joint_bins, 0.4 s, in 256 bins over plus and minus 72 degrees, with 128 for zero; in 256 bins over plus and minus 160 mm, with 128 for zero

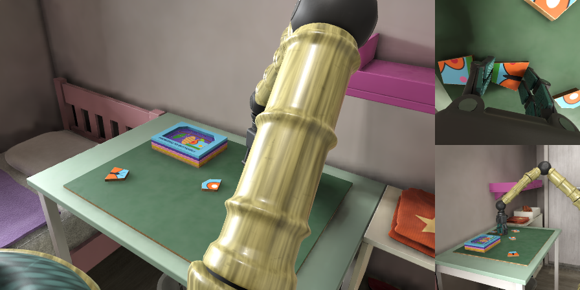R joints 143 21 2 94 -24 -50 155, 781 -397 28, 0 0 -100, -48 88 0, 59. Torso joints 414. Camera -114 -228 619, 87 -4 -49, -3 -100 2

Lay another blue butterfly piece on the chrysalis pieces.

129 128 128 128 129 127 128 126 128
